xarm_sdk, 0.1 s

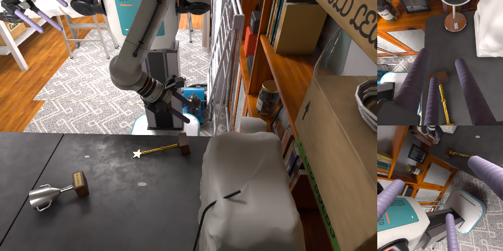R 376 -233 1212, 23 76 -60, 95 -32 -5, 116. L 564 209 973, -12 66 -74, 99 17 0, 49. Camera 1183 264 1526, -71 -5 -70, -5 100 -2
right.set_servo_cartesian([375.5, -232.5, 1212.4, -175.1, -52.7, 67.4])
right.set_gripper_position(850)
left.set_servo_cartesian([563.6, 208.7, 973.2, -179.8, -42.5, 99.7])
left.set_gripper_position(361)

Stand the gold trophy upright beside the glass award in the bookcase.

right.set_servo_cartesian([375.6, -232.2, 1212.3, -175.2, -52.7, 67.5])
left.set_servo_cartesian([560.6, 170.1, 934.3, -177.0, -35.2, 100.2])
left.set_gripper_position(309)
